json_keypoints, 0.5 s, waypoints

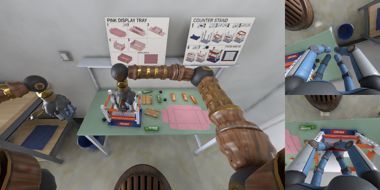R 500 109 236, 0 0 -100, 73 68 -1, 15, tips 0 -19 178, 17 0 178, -1 15 177, -14 1 177. L 474 521 187, 0 0 -100, -42 91 1, 22, tips 0 21 179, 21 0 178, 0 -20 179, -21 0 179. Base. Head 0 46. Camera 116 4 764, 69 0 -72, 0 -100 0
{"right": {"points": [500.1, 108.8, 355.8, 486.8, 96.7, 235.9, 512.3, 120.4, 235.7], "thumb": [0.0, -19.2, 178.2], "index": [17.2, -0.5, 178.2], "middle": [-0.8, 15.2, 176.6], "ring": [-14.3, 0.6, 176.7]}, "left": {"points": [474.8, 520.1, 307.0, 465.6, 539.4, 187.1, 483.2, 501.7, 186.9], "thumb": [0.0, 20.9, 178.9], "index": [20.6, 0.5, 178.4], "middle": [0.3, -20.3, 178.9], "ring": [-20.7, 0.4, 178.9]}, "base": [0.0, 0.0, 0.000], "head": [0.000, 0.799]}

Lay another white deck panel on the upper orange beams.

{"right": {"points": [500.1, 102.7, 379.7, 488.4, 92.0, 259.8, 510.6, 112.7, 259.6], "thumb": [0.0, -15.1, 175.6], "index": [10.3, -0.3, 174.2], "middle": [-0.2, 11.8, 174.5], "ring": [-10.5, 0.0, 174.6]}, "left": {"points": [474.8, 520.1, 307.0, 465.7, 539.4, 187.1, 483.2, 501.8, 186.9], "thumb": [0.0, 21.0, 178.3], "index": [21.3, 0.3, 178.5], "middle": [0.3, -20.9, 178.7], "ring": [-21.0, 0.4, 178.8]}, "base": [-0.1, 0.0, 0.000]}
